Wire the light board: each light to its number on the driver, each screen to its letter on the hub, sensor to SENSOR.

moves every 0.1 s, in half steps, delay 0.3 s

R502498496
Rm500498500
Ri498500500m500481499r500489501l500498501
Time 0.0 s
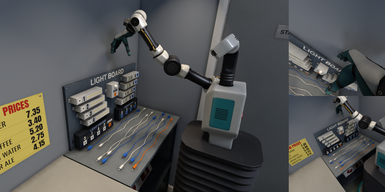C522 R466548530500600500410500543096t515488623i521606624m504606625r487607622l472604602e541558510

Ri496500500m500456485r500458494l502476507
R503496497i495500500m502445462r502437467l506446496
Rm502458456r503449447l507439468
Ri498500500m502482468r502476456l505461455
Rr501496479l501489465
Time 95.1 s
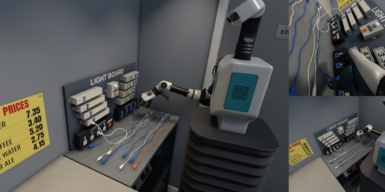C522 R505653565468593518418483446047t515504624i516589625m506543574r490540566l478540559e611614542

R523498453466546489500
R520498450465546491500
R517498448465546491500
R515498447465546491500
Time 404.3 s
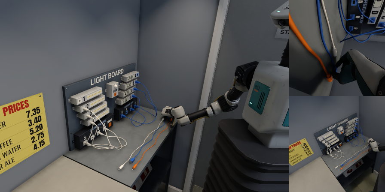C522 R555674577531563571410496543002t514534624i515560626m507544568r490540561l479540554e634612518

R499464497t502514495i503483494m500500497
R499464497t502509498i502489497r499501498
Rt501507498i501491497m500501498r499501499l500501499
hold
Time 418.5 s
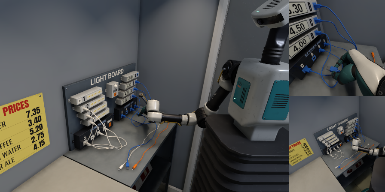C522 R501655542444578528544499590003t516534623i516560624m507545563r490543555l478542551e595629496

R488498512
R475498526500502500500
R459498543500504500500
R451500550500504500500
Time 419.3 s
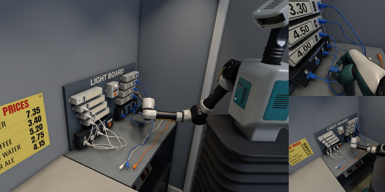C522 R493655551445578529546499589003t516534623i516560624m507545563r490543555l478542551e588626499

R484532535t502523491i504478491
R490530528t503526489i505475488
R496524518t503527488i505474487
R499514508t503523490i505477489
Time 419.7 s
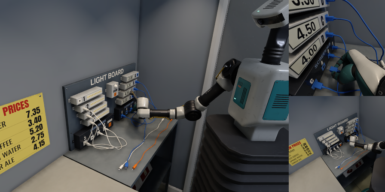C522 R486660561445578530547499588003t516535623i516560625m507545563r490543555l478542551e578621501

R502508501t501517494i503484494
R501500498t500512497i502488497
Ri502488496
Ri502487496
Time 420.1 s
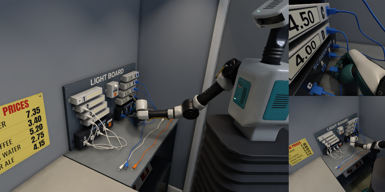C522 R485665565445578530547499588002t516535623i516559624m507545563r490543555l478542551e575619501

Rt501514496i502486496
hold
hold
R504494500i503485495
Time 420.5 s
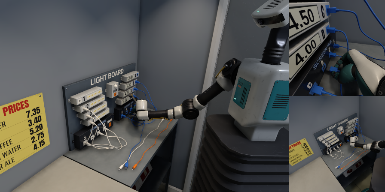C522 R485666565445578530547499588003t516534624i516560625m507545563r490543555l478542551e574619501

hold
hold
hold
R496496498501506503500
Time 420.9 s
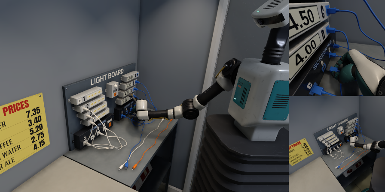C522 R485665565445578530547499588003t516535624i516560626m507545563r490543555l478542551e574619501

R491496500501508503500
R488496501
R490496502
R492496503500502500500
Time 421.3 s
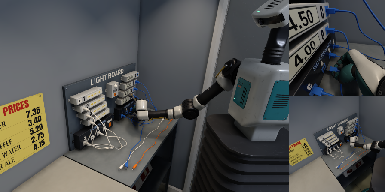C522 R484665565445578531549499587003t516535624i517560626m507545563r490543555l478542551e574619501

R493496501
R493494501
R494494499
Rt502516495i502483494
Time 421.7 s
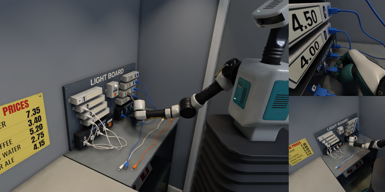C522 R482666566446578532550499586003t515535624i517560626m507545563r490543555l478542551e570617500

Rt503519493i503480492
Rt503522492i503477491
Rt504525490i503474489
Rt505527489i504472487
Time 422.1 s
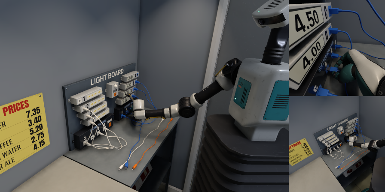C522 R482665566446578533551499586003t514535624i516560626m507545563r490543555l478542551e568616500

Rt505530487i505469485
hold
Rt506530486
R494494499t507535482i507464480
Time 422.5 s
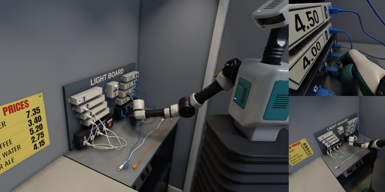C522 R481665566446578533551499586002t514535624i516560626m507545563r490543555l478542551e568616500

R487494499t507536481i507463479
R483494499
R480494500
R478494501
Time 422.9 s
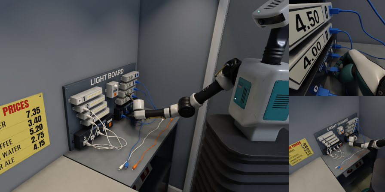C522 R481665566446578533551499586001t514536624i516560626m507545563r490543555l478542551e568616500

R478494501
R476494500
R473494501
R473494501t508534482
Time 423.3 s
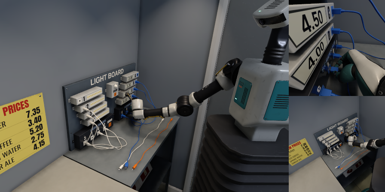C522 R480665567447578533551499586000t512538623i515561626m507545563r490543555l478542551e565614499

hold
hold
hold
hold
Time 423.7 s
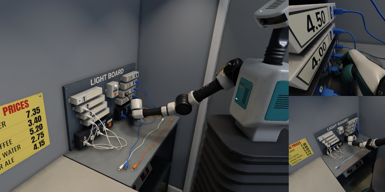C522 R478665567447578533552499586000t508540622i515563626m507545563r490543555l478542551e562611498

R492498499501494503500t509524489i506468486
R502498495500492500500t503508497i502488497
R511500494498490499500t500499500i500501500
R519502493497492497500t499497500i499503500
R526502492497492497500t499495500i500504499
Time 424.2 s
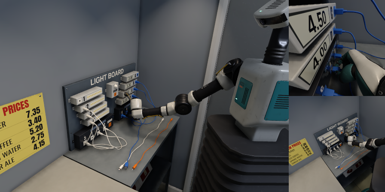C522 R478665567447578533551499586000t508541622i515563626m507545563r490543555l478542551e562612499

R526500492497494497500t503492501i500502499m500499505r500498504l500498503
R522496495499494497500t505492502i500500499m500499504l500499503
R517496497499496497500t505495502i500498500m499500506r500498507l501498505
Rt503497501i500497500m499500505r500500504l501499502
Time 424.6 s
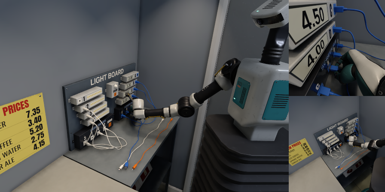C522 R480666566446580528546500589004t508537622i515567626m507545563r490543555l478542551e569616500

Rt502499501m500500503r500500502l501498504
R501496498m500500502r500500502
Rt501500500m500500502
Rt501500500r500500502l500500502
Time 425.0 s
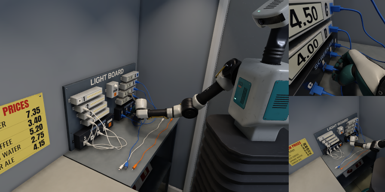C522 R484666565447581526544500590011t513529624i515567626m506544569r490541562l478540555e573618502

R503494499t501505500i501494500m500500504r500499503
R501492503500498500500
Rt500505500i500494500
Rt500505500i500494500
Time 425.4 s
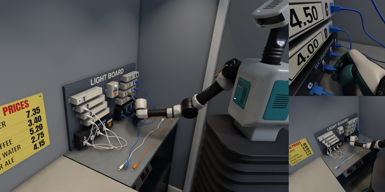C522 R484666565447581526544500590010t515529624i515565626m506543572r490541564l478539559e573618502

R501496498t500505500i501494500
Rt500500499i501493500
Rt501507498i502491497m500500499r500500499
Rt501510497i502489496m500500497r500500498l501501498
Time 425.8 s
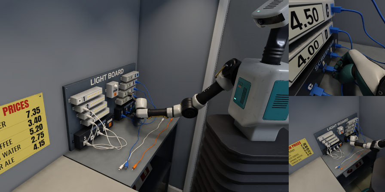C522 R484666566447581525543500590001t515535625i516558626m506543575r490540566l478539559e573618502

R498496499t501511497i501490496r500500497
R494496499t501511497i501490496m500500497r500500497l501501498
R492496499t501512497i502488496m500500497l500500498
R491494496t502513496i502487495r500501498l500500498
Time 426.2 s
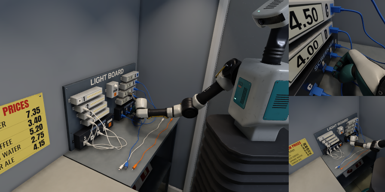C522 R484666566447581526543500590000t515537624i517554626m506543573r490540565l479539558e573618502

R489494495t502513496i502486495m500500498r500501498
R486494496499498502500t503514495i503484494
R483494499t503515494i503483493m500500499r500501499
R478494499t503516494i504481492m500500499r500501499l500501499
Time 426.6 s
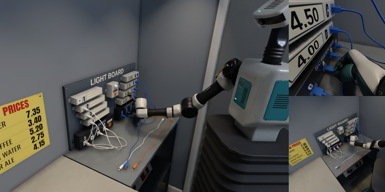C522 R484666566447581526544500590000t514539624i516555626m506544569r490540562l479540556e572618502

R474494499
R470494499t504518493i504479491m500500499r500500499
R468492499t504519493i504478491m500500499r500500499l500500499
Rt504520492i504476489m500501498
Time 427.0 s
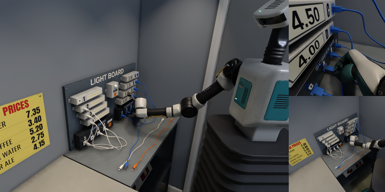C522 R483666566448581525544500590000t513540624i516555626m507544568r490542561l479540555e571617502

hold
Rt504520491i505473488r499501499
Rt505521491i505472487m500500499l500500499
R472494498t505522490i506471486r500500498
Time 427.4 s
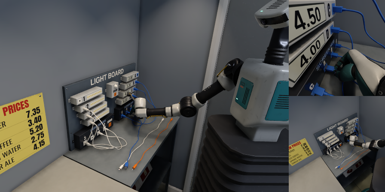C522 R483666566449582526544500590000t513541623i516556626m507544567r490542560l478540554e569616501

R481494498t505523489i506470485m500500499
R491494496t505524489i506469485r500500499l501501499
R495494496t505525488i506468484m500500499r500501499
R498494495t505526487i506467483m500500499
Rt505527486i507466482
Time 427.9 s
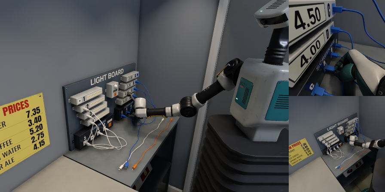C522 R483666566448582526544500590000t513542623i516556626m507545565r490542558l478540553e569616501

Rt504525488i506468484m500500499r500500499l500500499
R489498495t504519492i505475488
R482500496t503515494i505476489r499500500l500500501
R479500497t503516493i505475488m500500501r500500501
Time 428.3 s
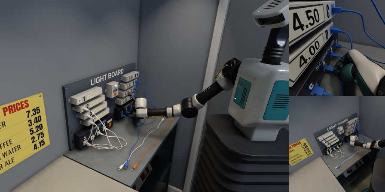C522 R484665566447581525543500590000t515545622i516553626m507545564r490543557l479541552e573618502

R477498498
R472498498t503510496i504479492
R470498499t502505498i503485494m500500502r500499501l501499501
R465498500t502499501i502490497m500499503r500499502l501499502
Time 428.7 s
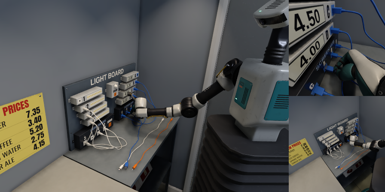C522 R483665566447581525544500590000t514547622i516554626m507545564r490543558l478541552e571617502

R462498501i502489496m500499503r500499503
R462498501m500499503l500499502
Rt502500500r500499502l500499502
Rm500500502
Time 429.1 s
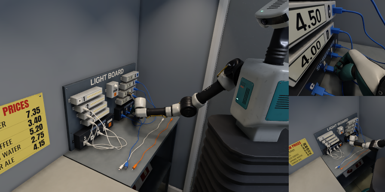C522 R483665566449582526544500590000t513546622i516556626m507544567r490542559l479540554e569616501

hold
Rr500500501
R471498500
R486500498
R495502498
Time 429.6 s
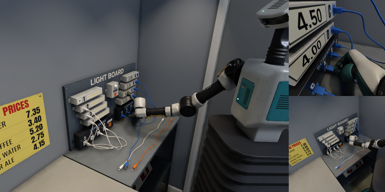C522 R483665565449582526545499589000t513547621i516556626m507543570r490541562l479539556e568615501

R497502497
R497502497
hold
R491502496
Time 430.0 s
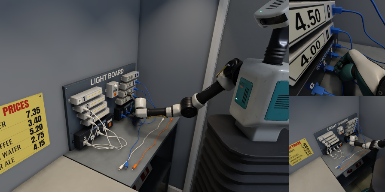C522 R483665565448581526544500590000t514546622i516556626m507543570r490541563l479539556e570617501

R485500495i502489497
R480500495
R477500496
R473502497
